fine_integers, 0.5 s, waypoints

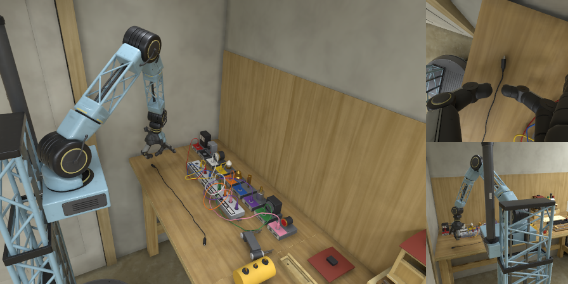R 486 418 100, -8 15 -99, 96 28 -4, 15, tips 0 -21 158, 30 125 157, 0 18 160, -30 124 157. Base. Camera 112 -981 973, 42 77 -47, 89 -46 5
48621,41849,9957,-17938,-23894,-1044,1516,0,-2052,15768,3034,12504,15656,0,1794,15993,-3034,12448,15698,0,0,0

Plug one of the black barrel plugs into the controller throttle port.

49302,41169,10442,-14580,-21067,-5768,1554,0,-2120,15824,3034,12580,15651,0,1784,16001,-3034,12507,15685,3,0,-1
